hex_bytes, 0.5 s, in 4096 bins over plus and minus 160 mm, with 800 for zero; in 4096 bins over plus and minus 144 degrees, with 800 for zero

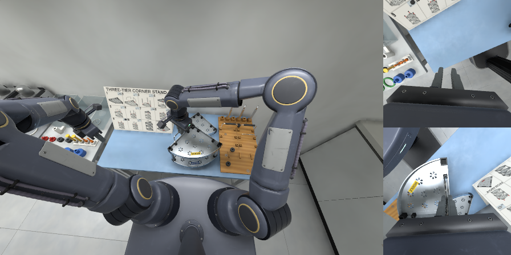R -53 541 335, 0 100 0, -77 0 64, 3. L -448 555 303, 0 100 0, 82 0 -57, 20. Base. Camera 785, 0 84 55, 100 0 0

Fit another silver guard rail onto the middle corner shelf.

7F87F68127FF8047FDFF880780B800800800800D27800800800
